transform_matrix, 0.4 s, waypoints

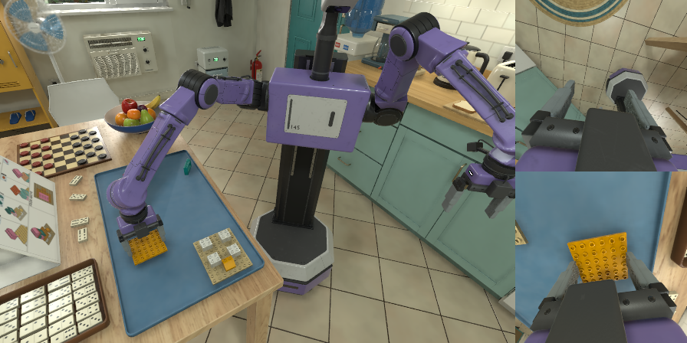R 575 -458 35, 0 0 -100, 69 -72 0, 89. L 443 407 240, 0 0 -100, 0 -100 0, 94. Base. Camera 1012 -56 720, -78 -12 -62, -18 98 3
right matrix: 0.721 0.693 0.001 0.575 0.693 -0.721 0.004 -0.458 0.003 -0.002 -1.000 0.035; gripper: 0.089
left matrix: 1.000 0.000 0.000 0.443 0.000 -1.000 0.001 0.407 0.000 -0.001 -1.000 0.240; gripper: 0.094
base: 0.000 0.000 0.000

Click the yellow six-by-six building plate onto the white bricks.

right matrix: 0.734 0.679 0.004 0.561 0.679 -0.734 0.003 -0.378 0.005 0.000 -1.000 0.066; gripper: 0.077
left matrix: 1.000 -0.001 0.001 0.442 -0.001 -1.000 0.000 0.407 0.001 0.000 -1.000 0.240
base: 0.000 0.000 0.001
